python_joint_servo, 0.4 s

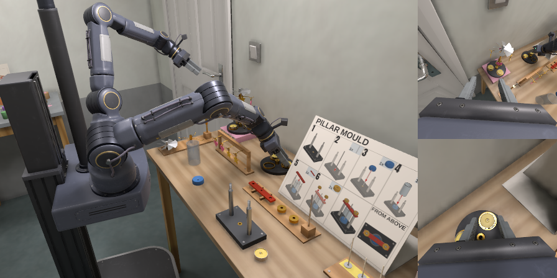R joints 0 71 23 66 88 -51 89, 705 -119 44, 52 -24 -82, -41 -91 0, 46. L joints 32 8 -1 97 38 45 93, 508 395 308, 68 -32 -66, -43 -90 0, 50. Torso joints 534. Camera 123 -1080 699, 24 86 -45, 95 -30 -6
right.servo_j([0.008, 1.246, 0.399, 1.147, 1.537, -0.893, 1.556])
right.gripper.move(0.046)
left.servo_j([0.560, 0.144, -0.016, 1.695, 0.660, 0.789, 1.631])
left.gripper.move(0.050)
torso.move(0.534)

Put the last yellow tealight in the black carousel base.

right.servo_j([-0.022, 1.082, 0.430, 1.345, 1.567, -0.959, 1.613])
right.gripper.move(0.056)
